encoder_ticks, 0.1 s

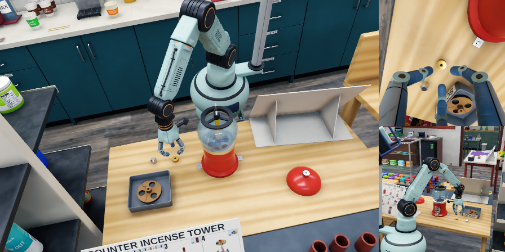R joints 42 24 106 11 43 -46, 334 -313 76, -1 1 -100, 100 -6 -1, 40, tips 0 -29 146, 24 14 147, -24 14 147. Torso joints 143. Base. Camera 1082 -255 939, -71 3 -70, 16 98 -12
2522,2320,3257,2179,2533,1523,40,0,-29,146,24,14,147,-24,14,147,143,0,0,2048

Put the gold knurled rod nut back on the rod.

2522,2334,3263,2184,2511,1495,41,0,-30,146,25,14,146,-24,14,147,143,0,0,2048
